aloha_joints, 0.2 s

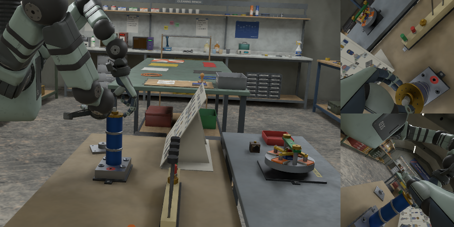R joints 154 43 -14 140 -31 -30 -107, 299 -127 200, 1 47 -88, 1 88 47, 25, tips 46 87 62, 22 120 81, 4 128 85, -14 121 82. L joints 136 9 66 113 59 -25 8, 382 7 222, -44 5 -90, -89 8 44, 40, tips 13 -12 104, 20 -65 106, 5 -64 105, -8 -34 55. Torso joints 710. Base. Camera 264 -1320 502, 21 95 -21, 98 -21 4
[2.368, 0.149, 1.144, 1.964, 1.028, -0.430, 0.147, 0.49, 0.013, -0.012, 0.104, 0.020, -0.065, 0.106, 0.005, -0.064, 0.105, -0.008, -0.034, 0.055, 2.695, 0.752, -0.246, 2.444, -0.537, -0.531, -1.867, 0.31, 0.046, 0.087, 0.062, 0.022, 0.120, 0.081, 0.004, 0.128, 0.085, -0.014, 0.121, 0.082, 0.710, 0.000, 0.000, 0.000]

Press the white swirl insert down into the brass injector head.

[2.364, 0.147, 1.141, 1.961, 1.026, -0.428, 0.145, 0.49, 0.013, -0.014, 0.104, 0.020, -0.065, 0.105, 0.005, -0.065, 0.105, -0.009, -0.034, 0.056, 2.695, 0.752, -0.246, 2.443, -0.537, -0.531, -1.867, 0.31, 0.046, 0.087, 0.062, 0.022, 0.120, 0.081, 0.004, 0.128, 0.085, -0.014, 0.121, 0.082, 0.710, 0.000, 0.000, 0.000]
